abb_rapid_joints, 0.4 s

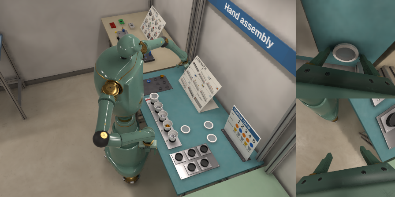R joints 82 77 -104 122 -130 84 -84, 330 -357 154, -1 0 -100, 96 30 -1, 85. L joints 58 70 -111 48 131 -28 7, 362 706 19, 29 19 -94, -56 83 0, 91. Torso joints 460. Base. Camera 592 -1125 1547, -22 64 -73, 94 34 2
T_ROB_R: MoveAbsJ [81.6,77.0,-104.0,122.1,-129.8,84.2,-83.5], vmax, fine, tool0;
T_ROB_R: g_MoveTo 84.9;
T_ROB_L: MoveAbsJ [58.4,70.2,-111.0,48.0,131.1,-28.0,6.6], vmax, fine, tool0;
T_ROB_L: g_MoveTo 91.3;
Set_torso [460.4];
Set_base [0.0,0.0,0.0];

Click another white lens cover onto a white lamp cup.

T_ROB_L: MoveAbsJ [58.2,70.0,-110.9,47.8,131.3,-27.9,6.5], vmax, fine, tool0;
T_ROB_L: g_MoveTo 69.3;
Set_base [-0.1,0.3,0.0];
